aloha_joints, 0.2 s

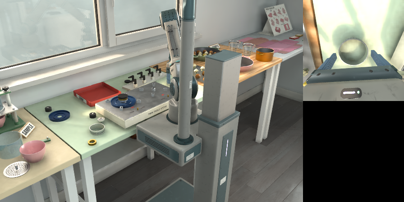R joints 29 40 -19 97 16 46 -65, 455 -359 39, -1 1 -100, -17 98 1, 110. Torso joints 481. Base. Camera -801 1013 795, 66 -61 -44, -69 -73 -1
[0.501, 0.693, -0.327, 1.699, 0.283, 0.811, -1.131, 1.00, 0.481, 0.000, 0.000, 0.000]

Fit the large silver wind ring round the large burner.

[0.507, 0.711, -0.319, 1.702, 0.289, 0.789, -1.135, 1.00, 0.481, 0.000, 0.000, 0.000]
